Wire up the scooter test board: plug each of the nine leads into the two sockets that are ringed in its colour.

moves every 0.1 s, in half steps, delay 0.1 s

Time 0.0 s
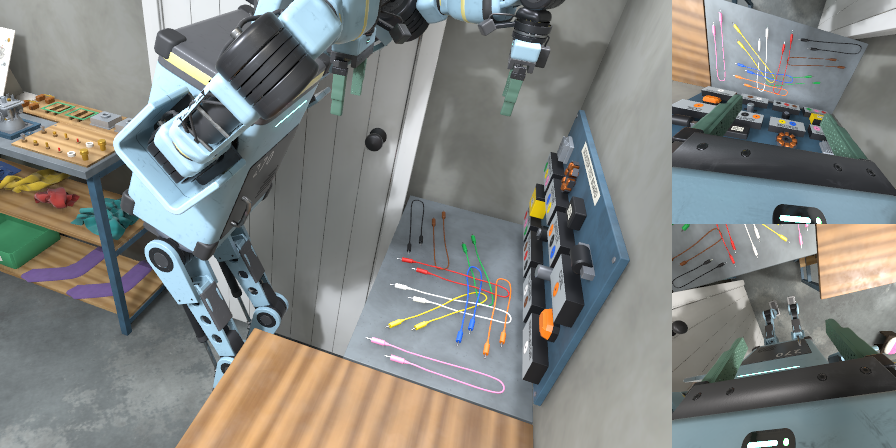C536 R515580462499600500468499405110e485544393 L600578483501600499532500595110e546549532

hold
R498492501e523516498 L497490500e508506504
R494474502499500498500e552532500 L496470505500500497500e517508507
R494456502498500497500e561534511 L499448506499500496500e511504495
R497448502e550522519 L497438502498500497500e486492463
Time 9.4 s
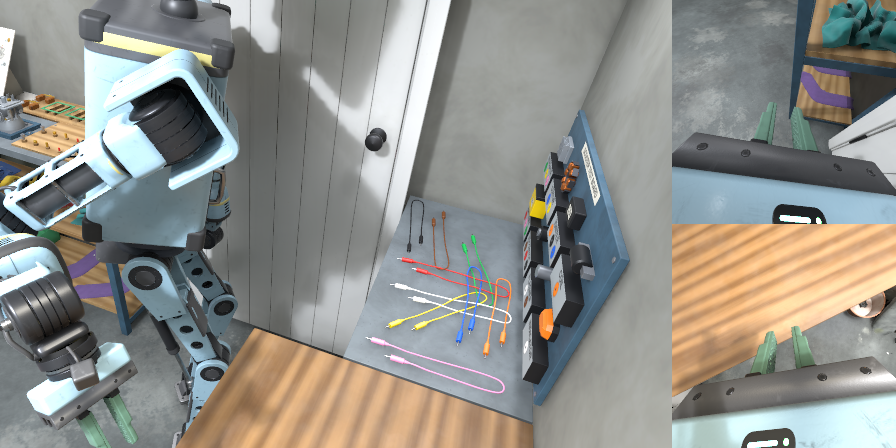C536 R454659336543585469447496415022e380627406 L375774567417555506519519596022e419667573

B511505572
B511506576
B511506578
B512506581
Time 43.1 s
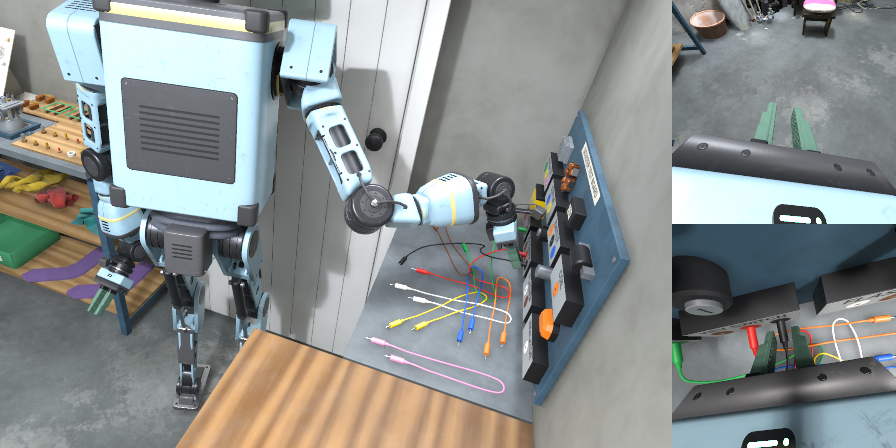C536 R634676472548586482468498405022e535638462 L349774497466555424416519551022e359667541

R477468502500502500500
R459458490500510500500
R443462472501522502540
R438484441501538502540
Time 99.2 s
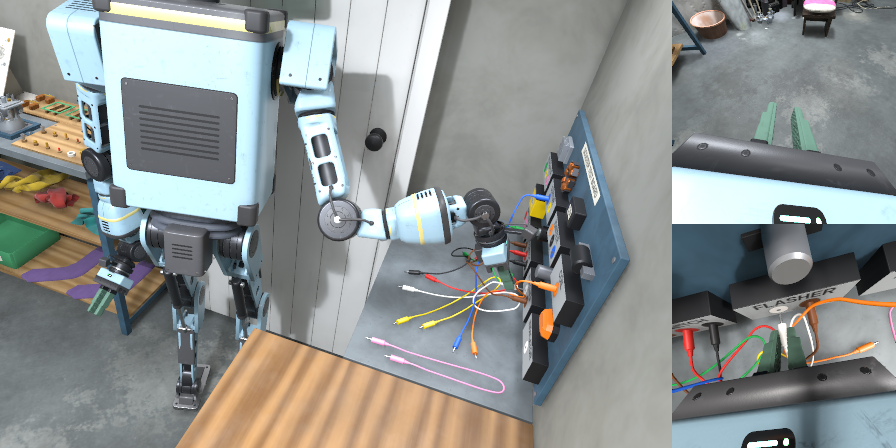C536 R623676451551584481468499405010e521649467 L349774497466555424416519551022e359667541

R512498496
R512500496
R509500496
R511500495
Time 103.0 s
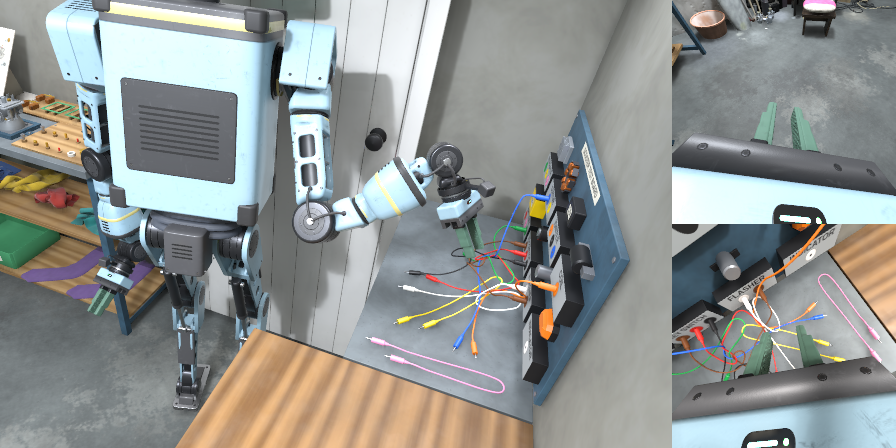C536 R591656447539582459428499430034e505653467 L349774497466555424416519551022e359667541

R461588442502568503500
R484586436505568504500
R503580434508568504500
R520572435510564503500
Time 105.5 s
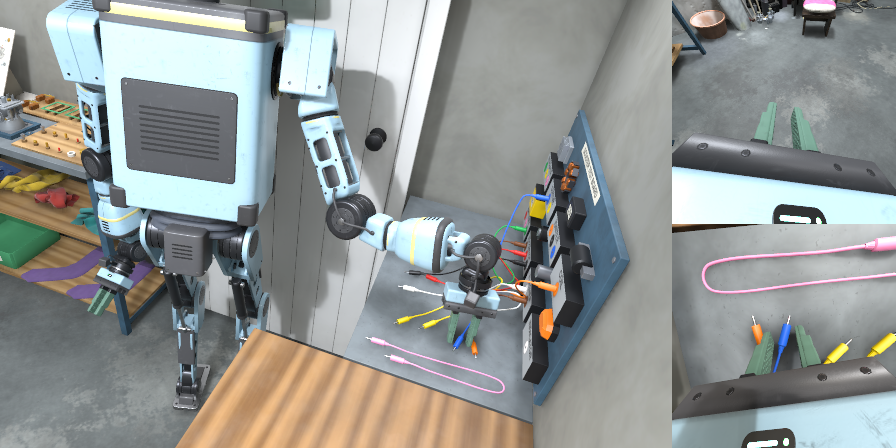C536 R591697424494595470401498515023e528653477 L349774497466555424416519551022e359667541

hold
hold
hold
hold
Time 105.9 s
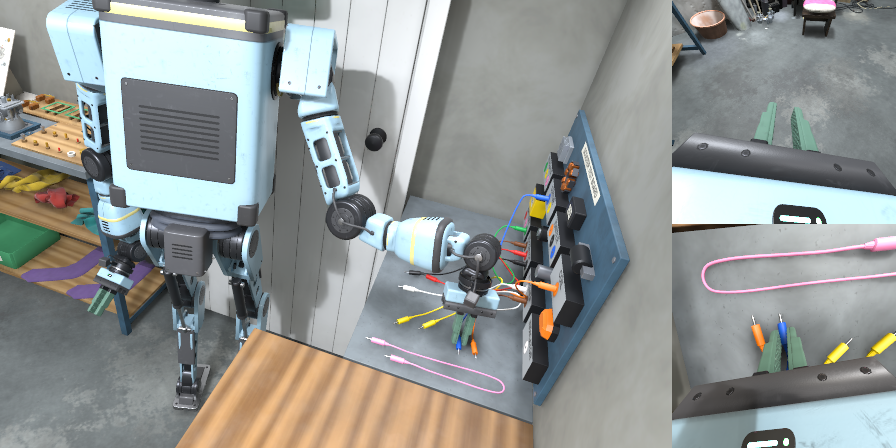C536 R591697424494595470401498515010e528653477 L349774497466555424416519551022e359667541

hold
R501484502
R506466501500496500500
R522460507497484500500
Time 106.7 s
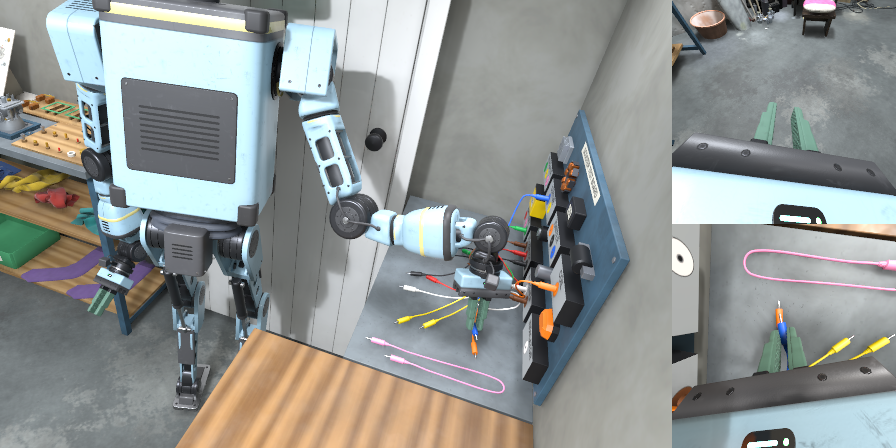C536 R601686429503593465401498488010e529651475 L349774497466555424416519551022e359667541

R524444534493460497500
R511436534493462497500
R503434532494462499500
R495434531493460497500
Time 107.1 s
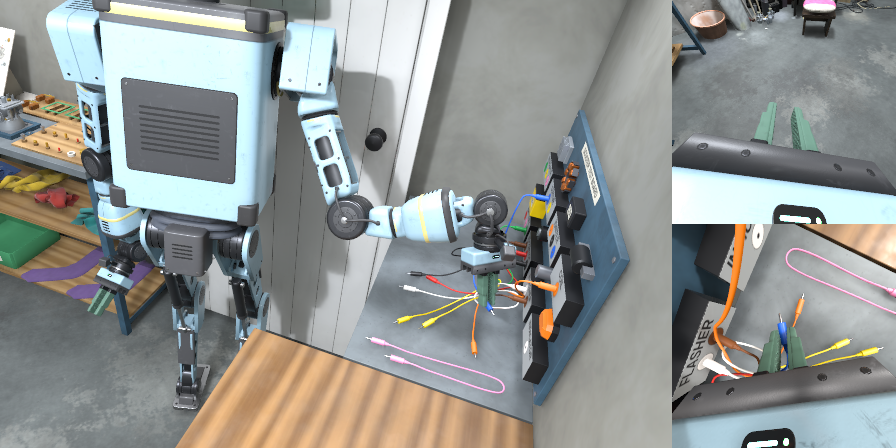C536 R604673436516591463409499459010e526651473 L349774497466555424416519551022e359667541

R492434527492460496500
R492438523494458495500
R497438520494456495500e475486468
R506438513494454495500
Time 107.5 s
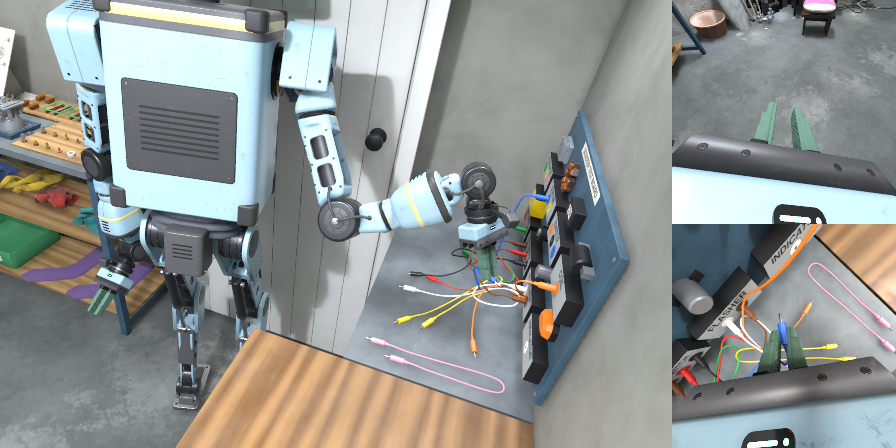C536 R603659441531589465427499432010e521650468 L349774497466555424416519551022e359667540

R516438506494454495500
R520438498494458492500
R521436492496460491500
R522436487497464492500
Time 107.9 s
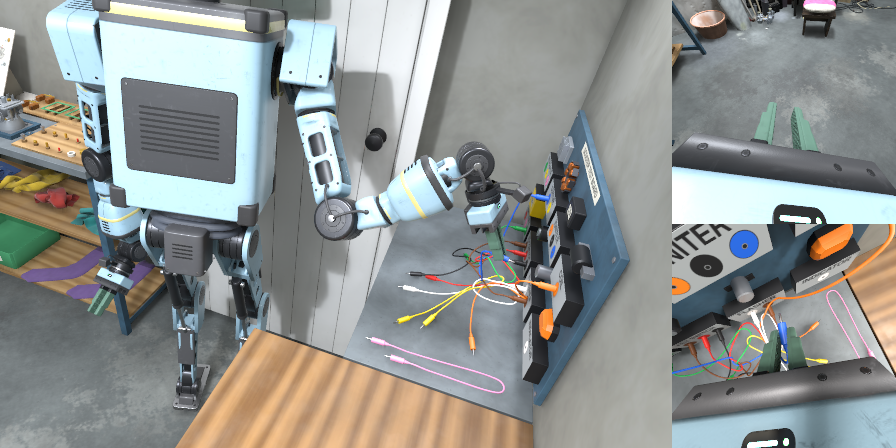C536 R607645441546585474453499412010e520644461 L349774497466555424416519551022e360667540

R525440483498470494500
R533460481499482496500
R545480480498492497500
R540496484
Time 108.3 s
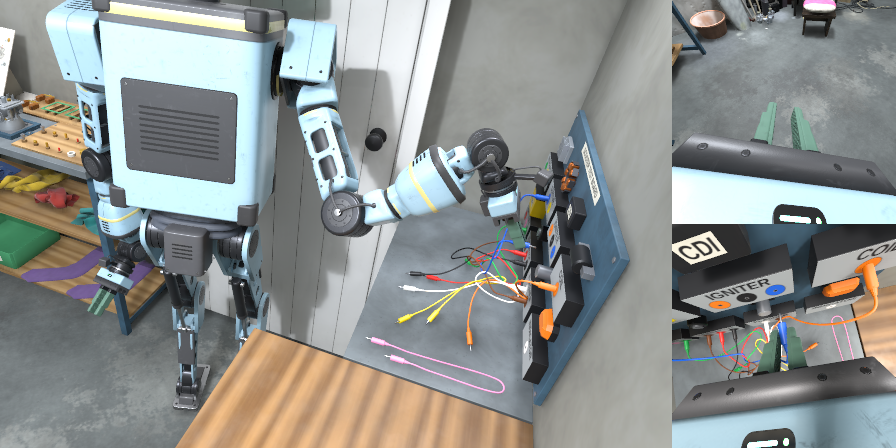C536 R614636437552583481467499406010e526637456 L349774497466555424416519551022e360667540

R527500490
R511500495500500500500
R503500498
hold
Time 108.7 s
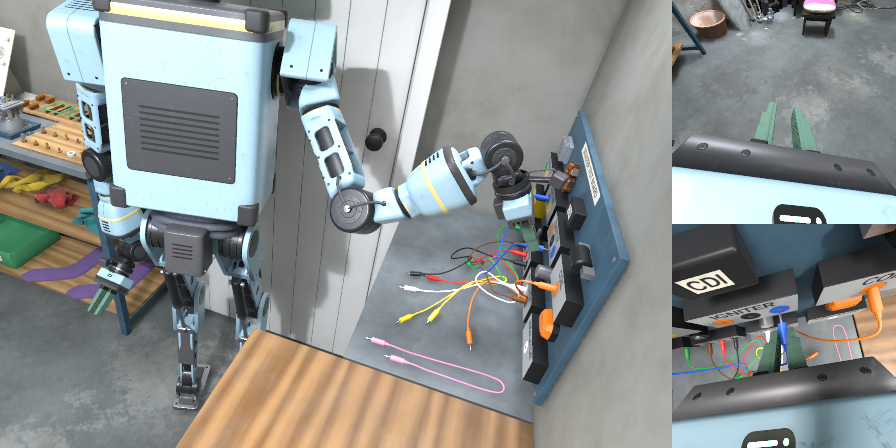C536 R618636436552583481467499405010e528635456 L349774497466555424416519551022e360667540

hold
hold
hold
hold
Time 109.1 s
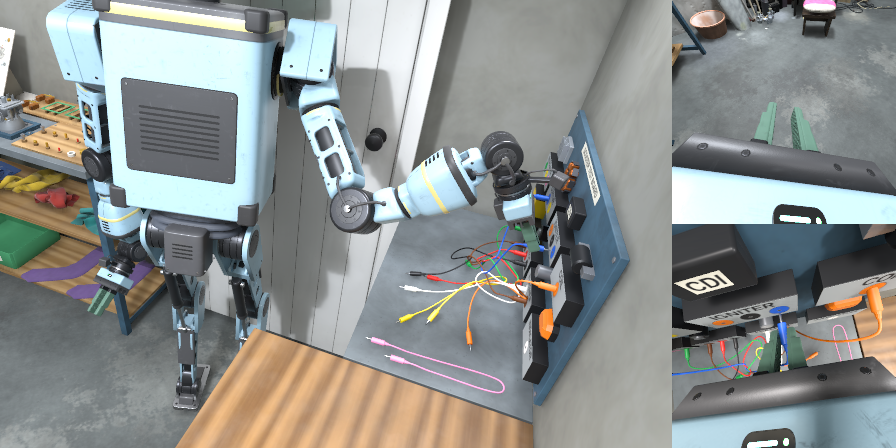C536 R618636436552583481467499405010e528635456 L349774497466555424416519551022e360667540

hold
R503500498
R509500496500498500500
R511500495
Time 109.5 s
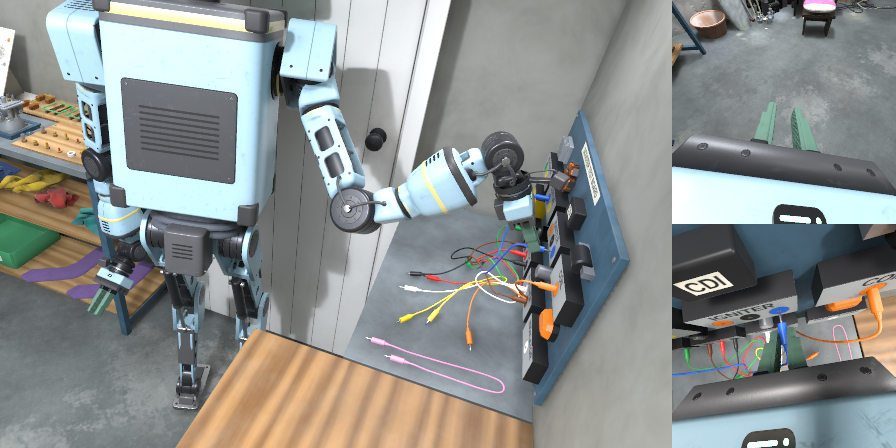C536 R619636436552583481468499405010e529635456 L349774497466555424416519551022e360667540

R509500496
R510498498
R512498496
R514498495
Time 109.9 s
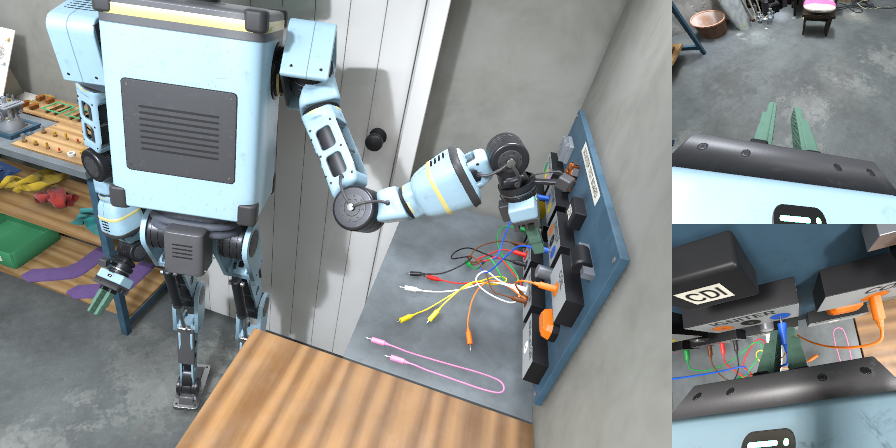C536 R621636435552584482468499405010e530634456 L349774497466555424416519551022e360667540

R514498495
R515500494
R517500493
R521500492
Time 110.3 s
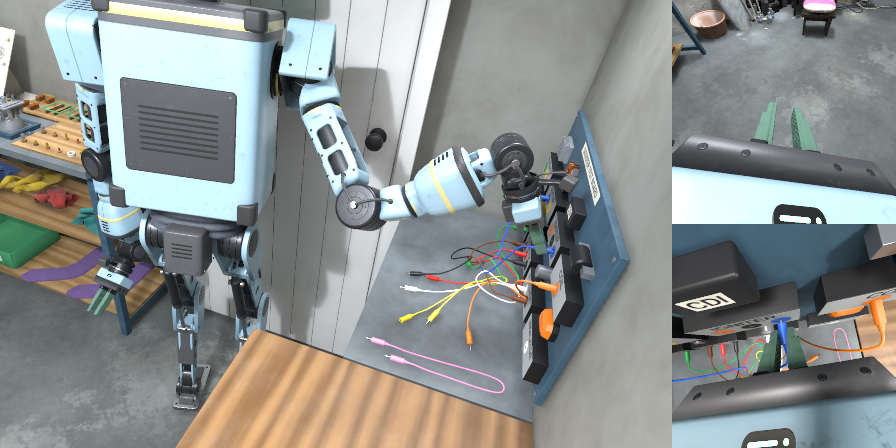C536 R621636435551584482468499405010e532633456 L348774497466555424416519551022e360667540

R523500491
R524500493499500498500
R527502490
R503504498499500498500
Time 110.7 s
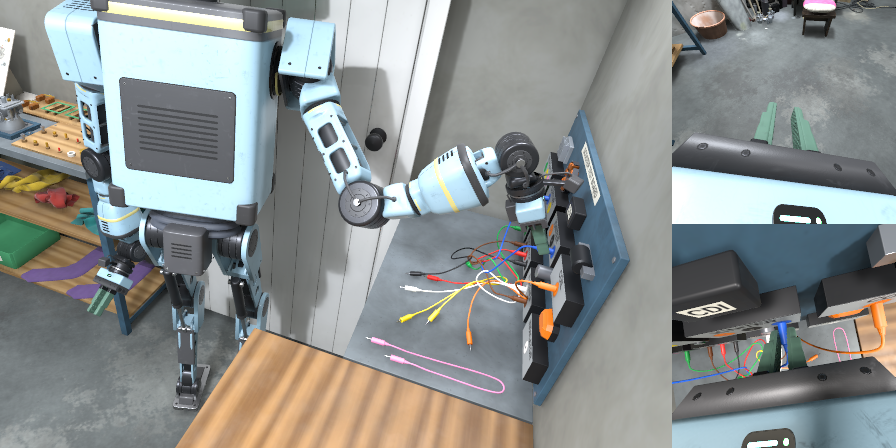C536 R622636434548586483468499405010e533631455 L348775497466555424416520551022e360667540

hold
hold
hold
hold
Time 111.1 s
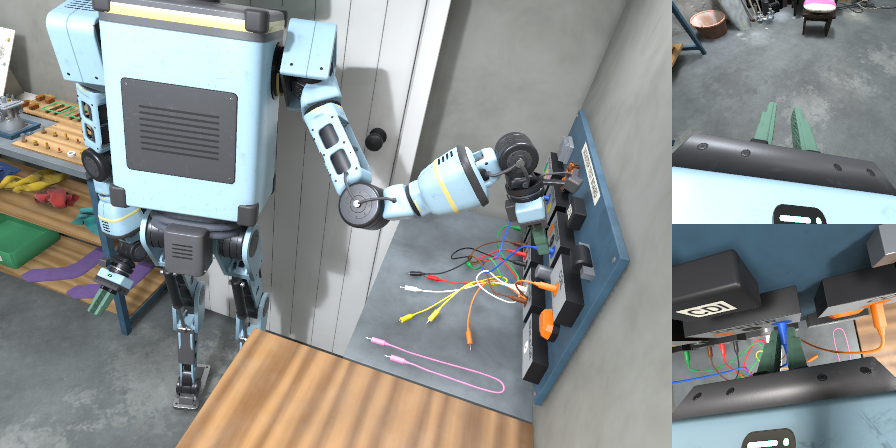C536 R622636434549585483469499405010e532632455 L349774497466555424416519551022e360667540

R502504499
R497504500
hold
hold
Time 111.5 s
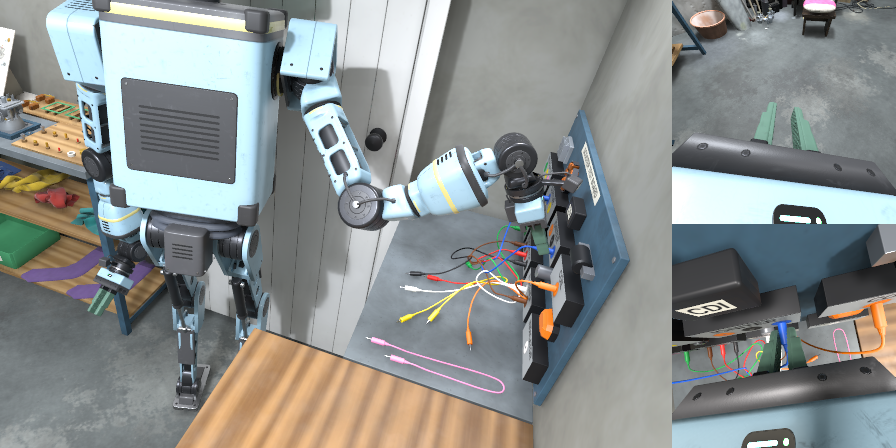C536 R622636434550585482469499405010e532632455 L349774497466555424416519551022e360667540

hold
hold
R502504499500502497500
R505504497499502496500
R509504496
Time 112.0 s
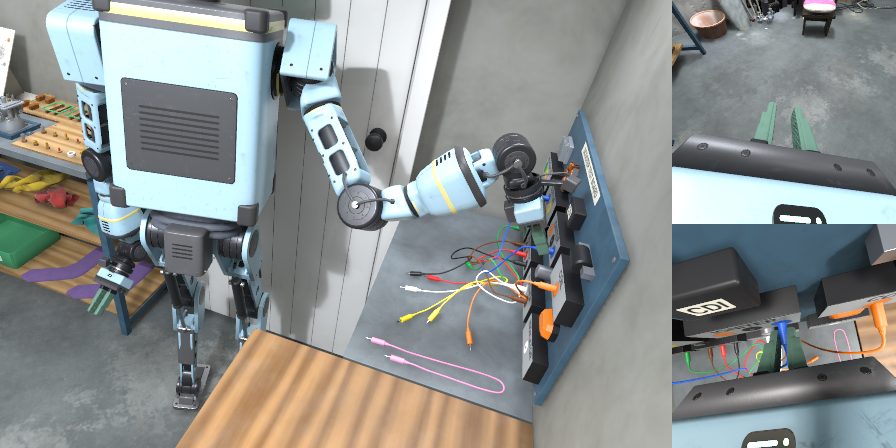C536 R622636434551584482468499405010e532633456 L349774497466555424416519551022e360667540

R514504495
R519504492
R523504491
R526504489499500498500
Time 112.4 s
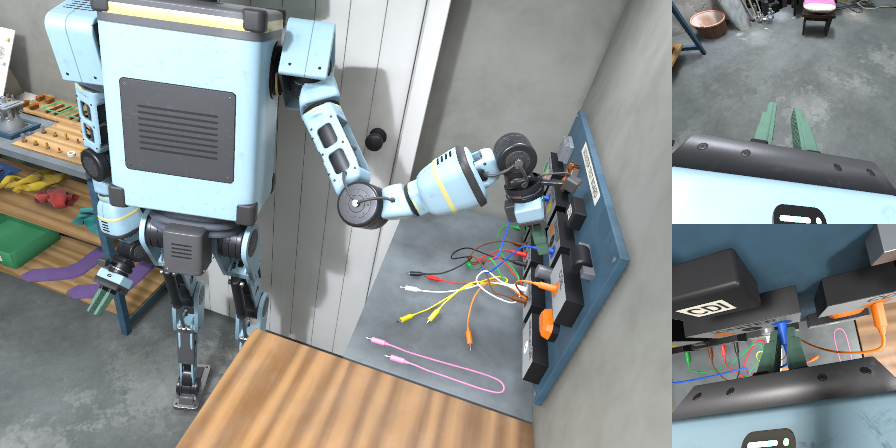C536 R622636434550585483468499405010e533632456 L348774497466555424416520551022e359667540

R531504488
R506506498499500498500
hold
hold
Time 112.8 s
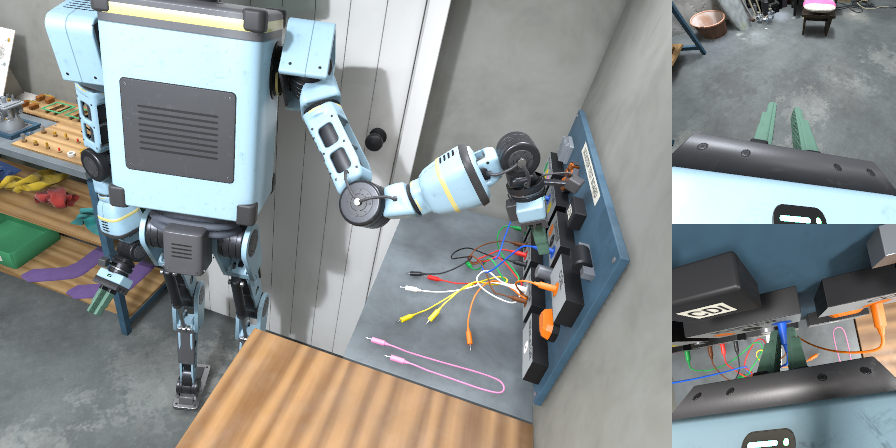C536 R622636434549586483468499405010e533631455 L349774497466555424416519551022e360667540

hold
hold
R503506498
R499506498
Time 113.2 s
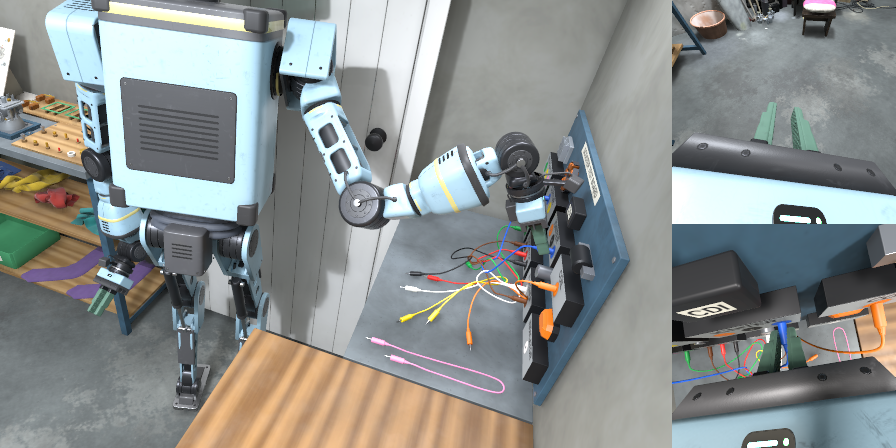C536 R622636434549585483468499405010e533631455 L349774497466555424416519551022e360667540

hold
hold
R500500500500500500500
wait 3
R500500500500500500512
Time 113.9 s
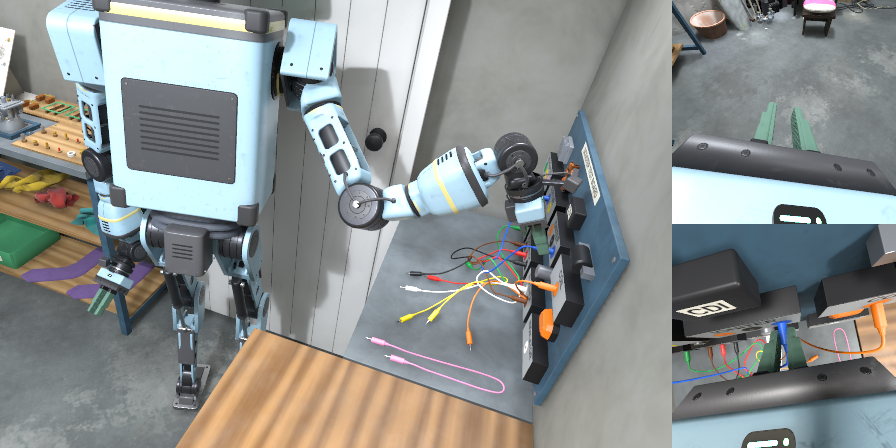C536 R622636434550585483469499405010e532632455 L349774497466555424416519551022e360667540

hold
hold
hold
hold
R492492503
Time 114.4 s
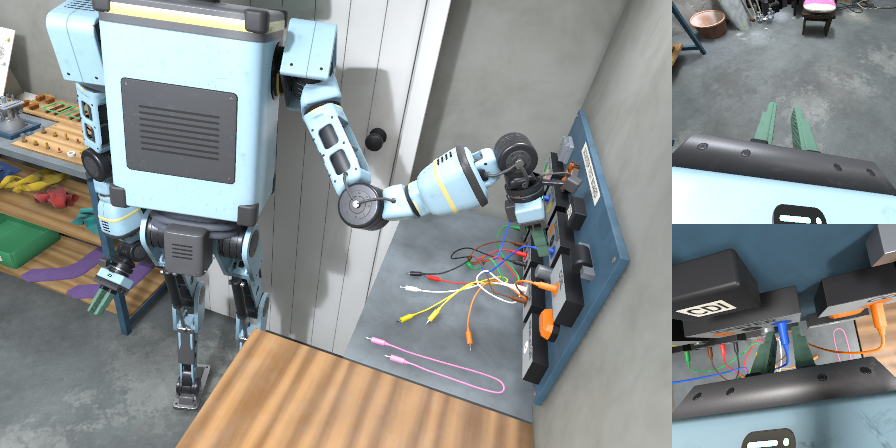C536 R622636434550585483469499405022e532632455 L349774497466555424416519551022e360667540

R480480507501498502500
R461466518501484502500e475492481
R440458530500468500512e449486465
R421466541500454500500e424480455
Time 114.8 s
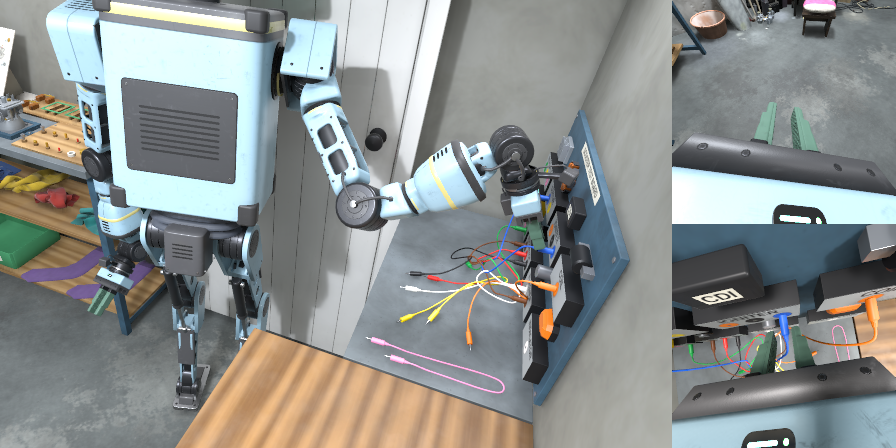C536 R616631437551585487476499403023e526630451 L349774497466555424416519551022e359667540

R410482549501444502500e408482457
R410502549501436502500e404488468
R411520543501432502500
R418538533501430502500
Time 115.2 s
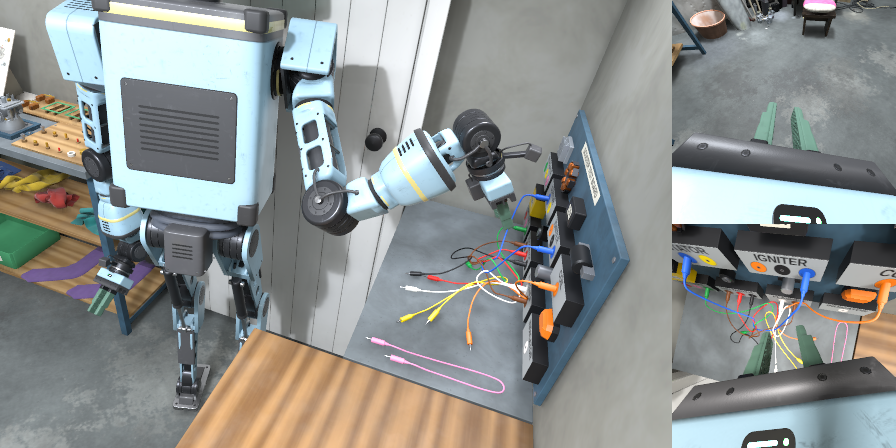C536 R597628447551586509519499402034e507628445 L349774497466555424416519551022e360667540

R425552526501428502500e426504499
R434564524501430502500e434502500
R439572528500432500500
R448578537500432500500
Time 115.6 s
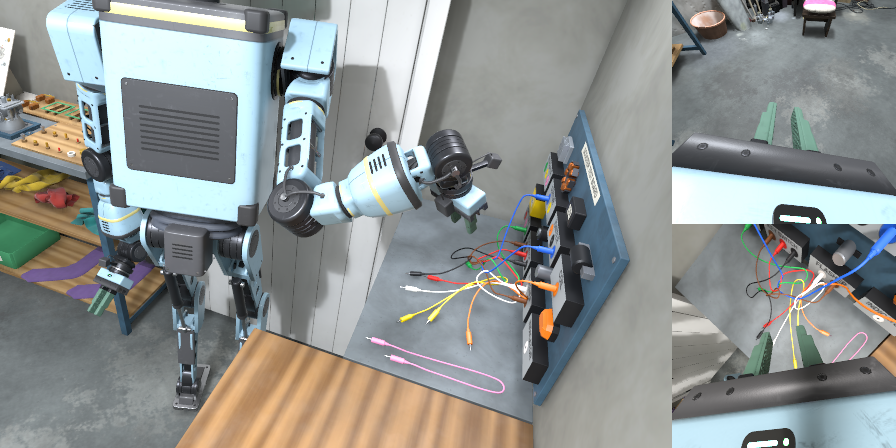C536 R581640453538586534566500425034e493631446 L349774497466555424416519551022e360667540

R454582542498434501500
R460582550498434501500e486504505
R465580554498434501500e496500501
R472576557498434501500
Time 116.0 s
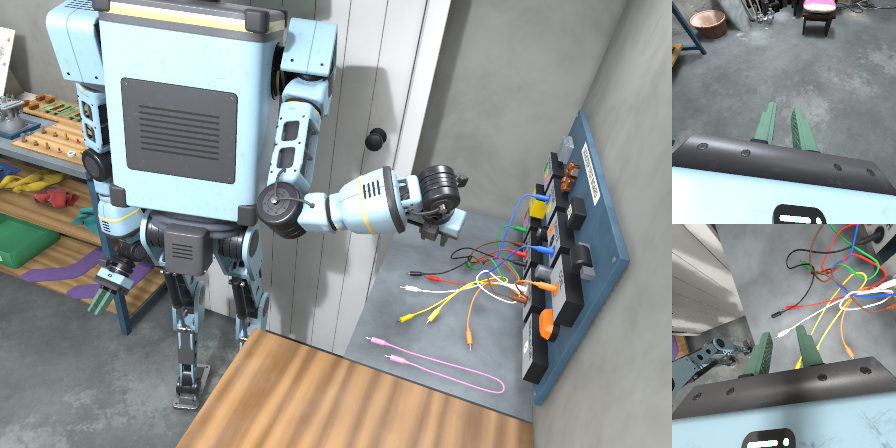C536 R571658463517586548594501466034e490633447 L349774497466555424416519551022e360667540

R478574562498434501500e522508504
R487566561498430501500e536492492
R493558556497428500500e553492492
R506552547499428498500
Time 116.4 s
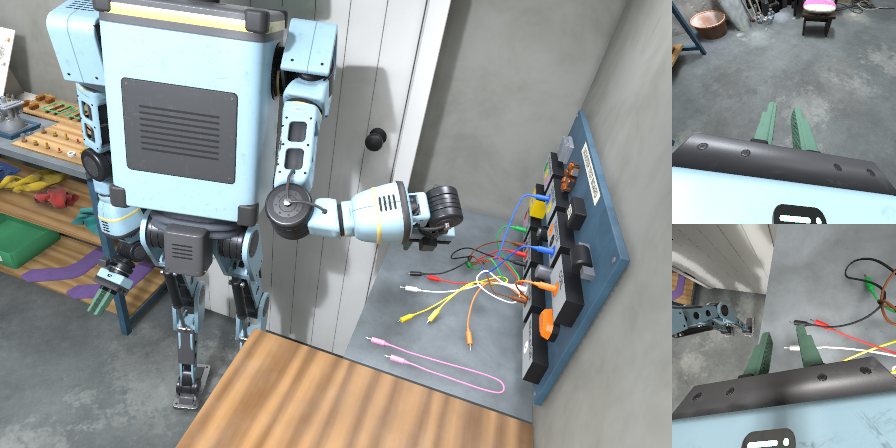C536 R567673476490586549598501518034e498633447 L349774497466555424416519551022e360667540

R520548535499426498500
R529540516497430500500
R531532503499438498500
R524526495499456498500
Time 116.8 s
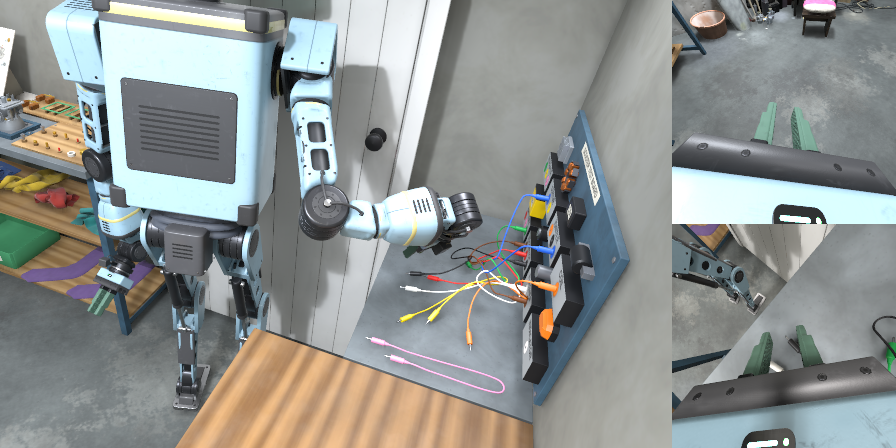C536 R571683482466587537576501565034e516632448 L349774497466555424416519551022e360667540

R512524496499476498500
R503516498500490500500
hold
hold
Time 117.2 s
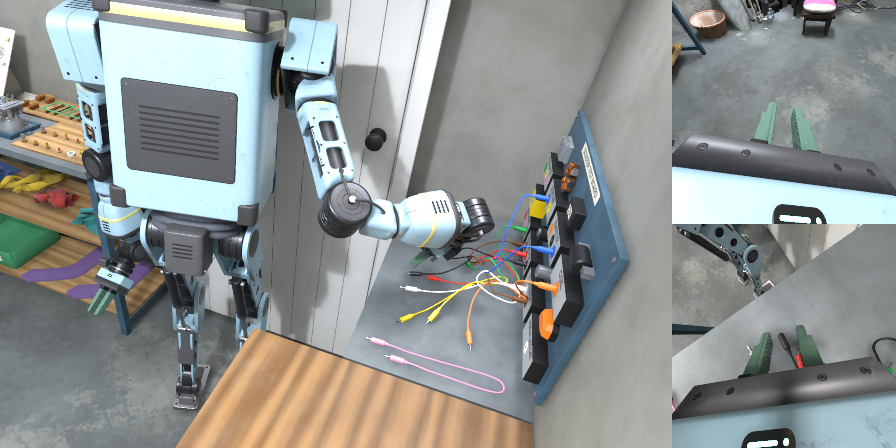C536 R574687482461587531563501577034e521631450 L349774497466555424416519551022e360667540

R500504497494502492495
R499508496487500485500
R499510496482500478500
R500512497479500473500
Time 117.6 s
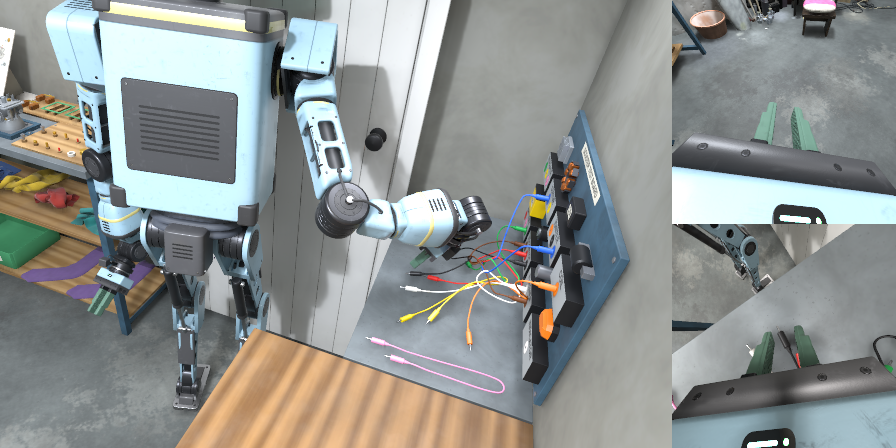C536 R574688481468591525563501577029e516631448 L349774497466555424416519551022e360667540

R502512496479500473500
R502514496483500480500e470508499
R503520493491500487500
R505526494
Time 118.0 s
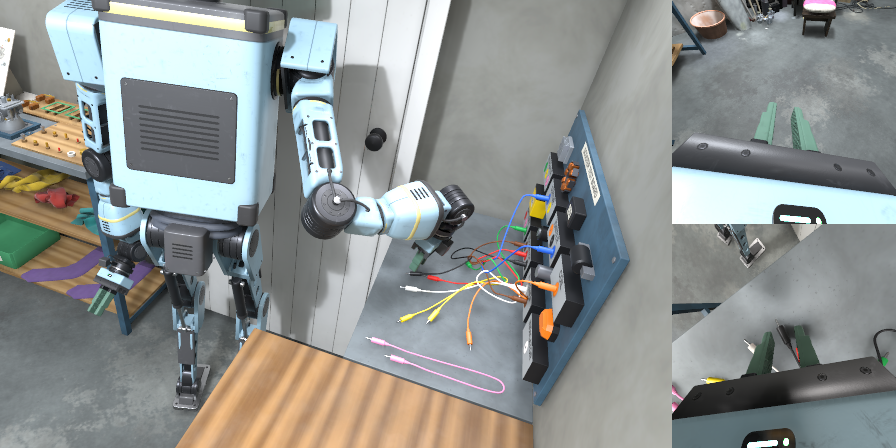C536 R574691480484598512564501577029e511632448 L349774497466555424416519551022e359667540

R507524493
R505520494
hold
R500502500499500498471
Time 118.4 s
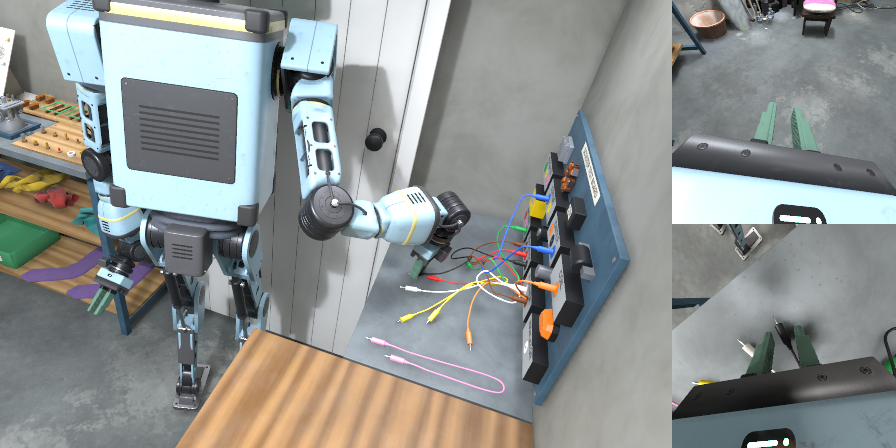C536 R575696479485598512564500577029e511633448 L349774497466555424416519551022e359667540

hold
hold
hold
hold
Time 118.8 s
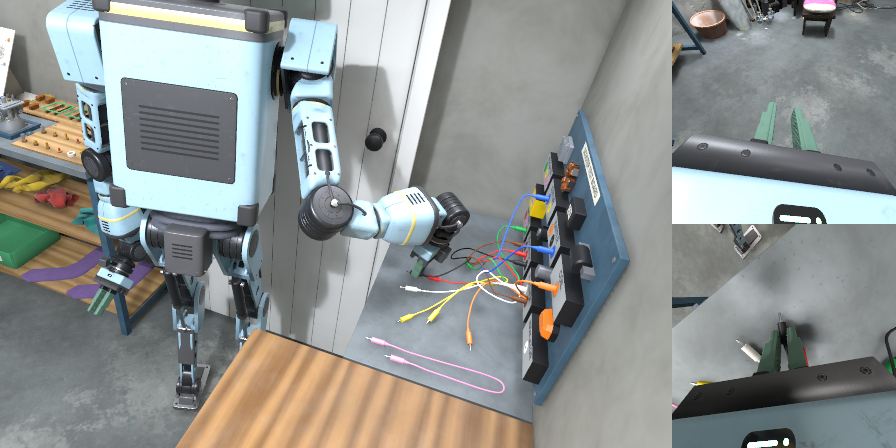C536 R575696479486598511563500577010e511633448 L349774497466555424416519551022e359667540

hold
hold
R500484500500504500500
R500468500502510499500
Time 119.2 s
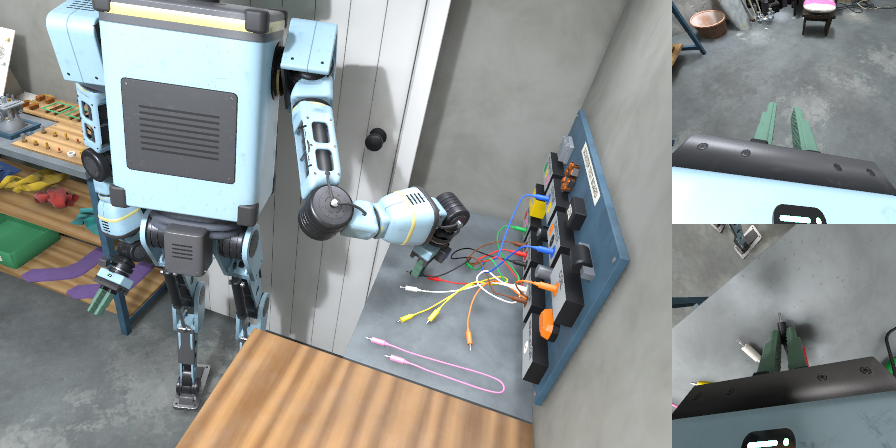C536 R575696479486598511564500577010e511633448 L349774497466555424416519551022e359667540

R496466501504528502500
R492470499506546505500
R490474500507556507500
R490472500509558506500e470518509
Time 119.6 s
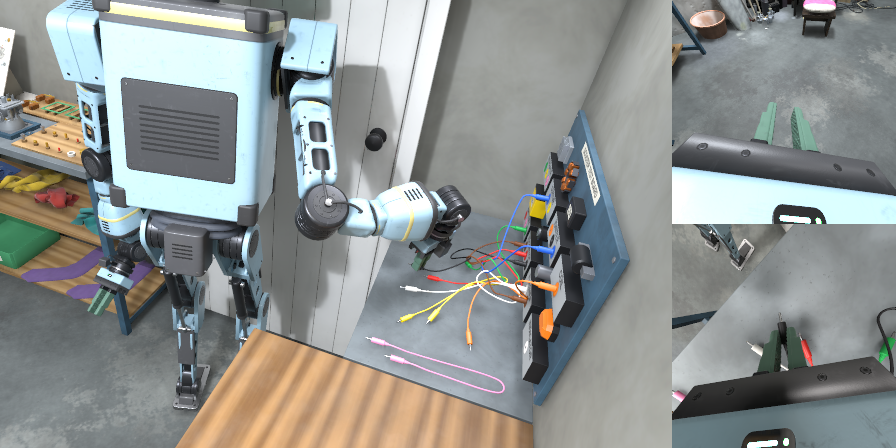C536 R574689479488598517581500558010e506633448 L349774497466555424416519551022e359667540

R493458497511558505500
R498442497510558503500
R504430495510554503500
R508422494510550503500
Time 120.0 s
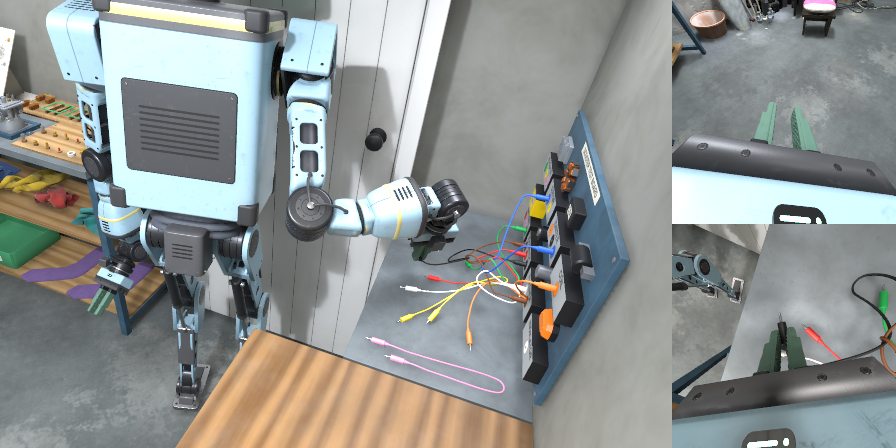C536 R573678478495596528598500518010e501635448 L349774497466555424416519551022e360667540

R510418493508550501500
R513416494509548499500e498496497
R516416491509548499500
R521416492509550499500
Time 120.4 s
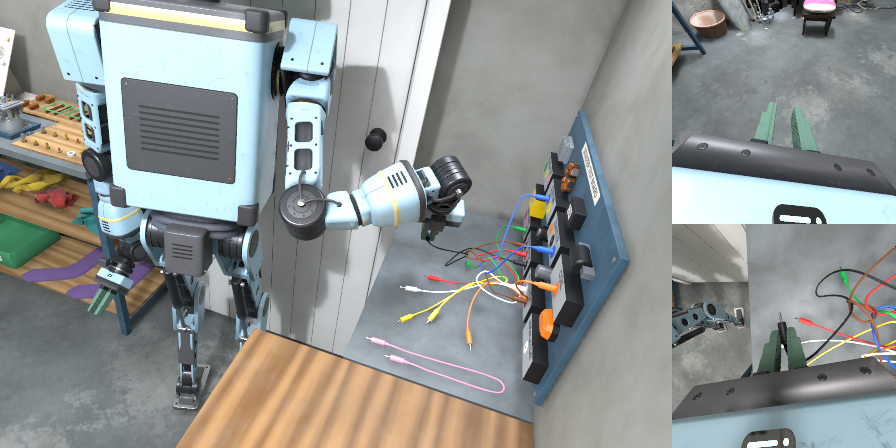C536 R576660477507594534598500480010e500633447 L349774497466555424416519551022e360667540

R525420490506548498500
R528424488508550497500
R534426486507552495500
R539430482507552495500
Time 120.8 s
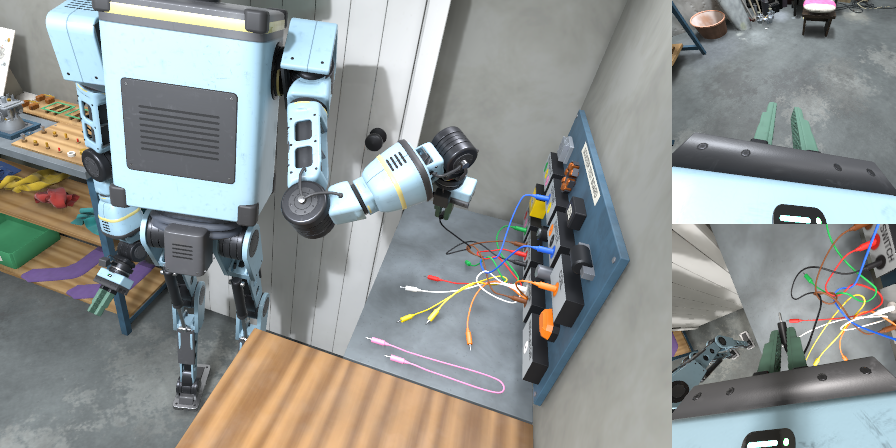C536 R581643474522592533584500445010e504629444 L349774497466555424416519551022e360667540

R543440477507554495500e528486495
R545452470505556494500e529490499
R549464465504556495500
R551476461503558493500
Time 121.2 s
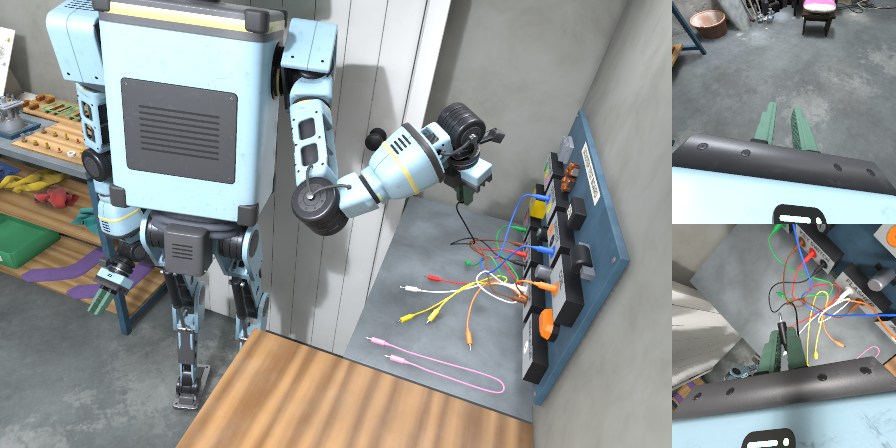C536 R591630469537590524554500416010e510625443 L349774497466555424416519551022e360667540

R553488458503558493500
R554498455503558493500
R550512453500556493500
R547520452500556493500
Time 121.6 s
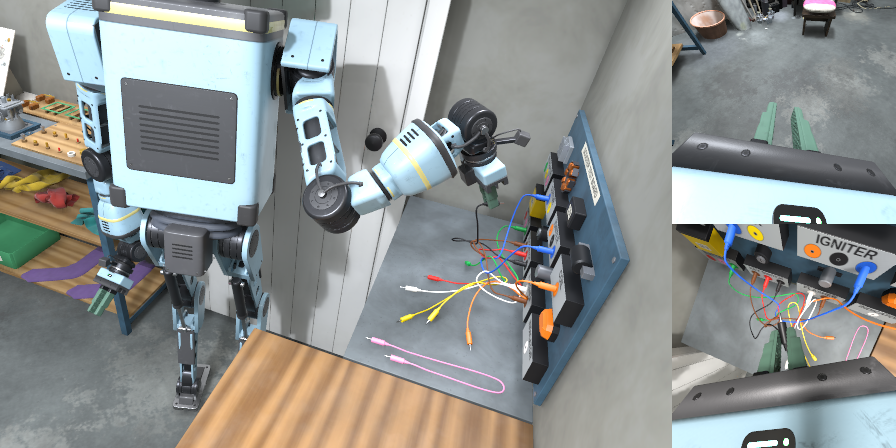C536 R603628459548587506513500401010e515625444 L349774497466555424416519551022e360667540

R545528453500556493500
R547530455498552494500
R551524464497538495500
R552518473498524497500
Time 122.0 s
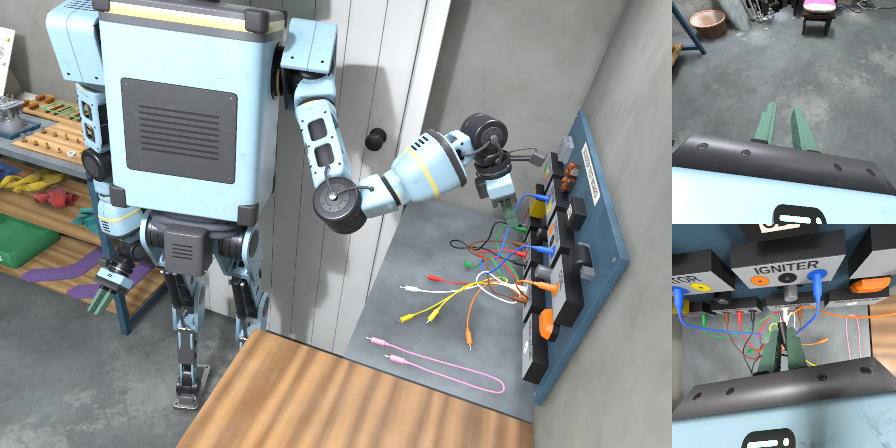C536 R613634449551585485474499403010e521626447 L349774497466555424416519551022e360667540

R541510481
R526504489500502500500
R514500495
hold
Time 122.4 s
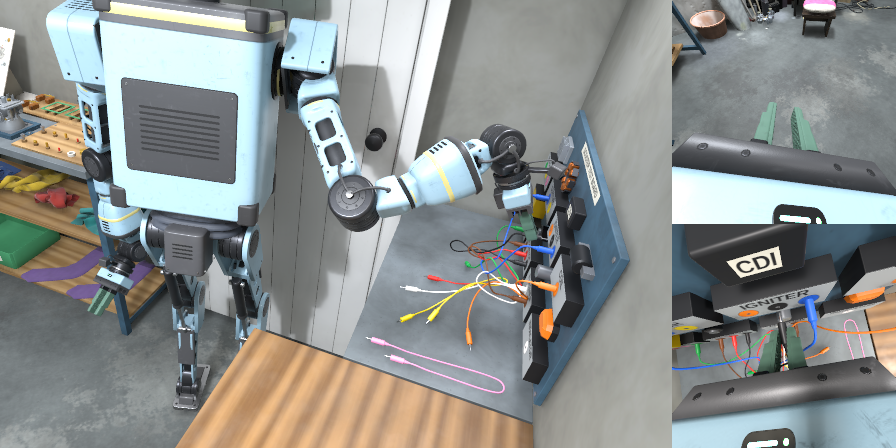C536 R621636446550584481467498406010e526625448 L349774497466555424416519551022e360667540

hold
hold
R502500499
R506500498
R509500499500498500500
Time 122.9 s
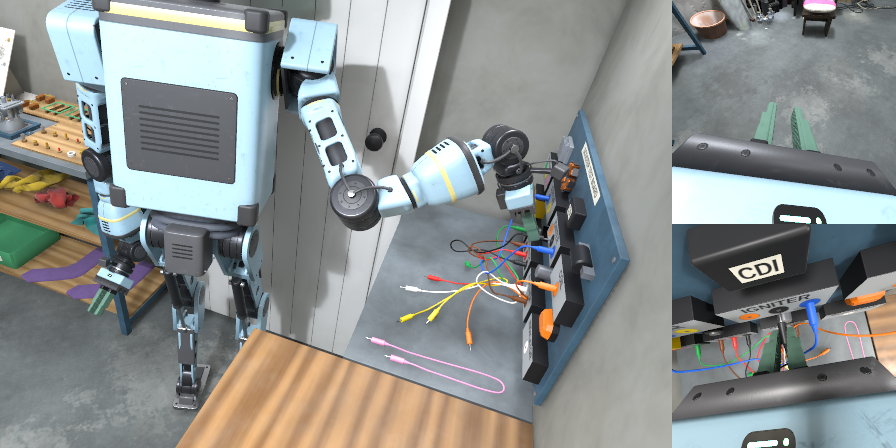C536 R622636445550584481467498406010e527625448 L349774497466555424416519551022e360667540

R510500498
R509500496
R511498495
R514500495
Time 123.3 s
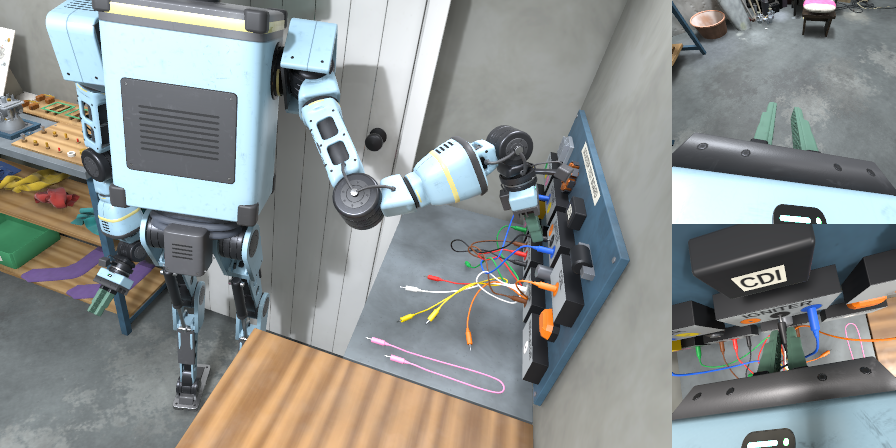C536 R623636445550585482468499405010e528624448 L349774497466555424416519551022e360667540

R517500493
R515500494
R520500493
R523500491
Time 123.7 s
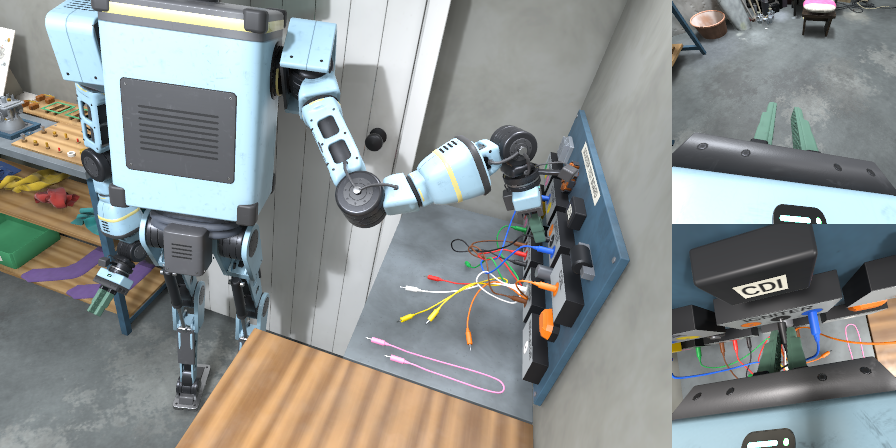C536 R624636444549585482468499405010e530623448 L348774497466555424416519551022e360667540

R526500492
R527502490499500496500
R526502492
R504504499499500498500
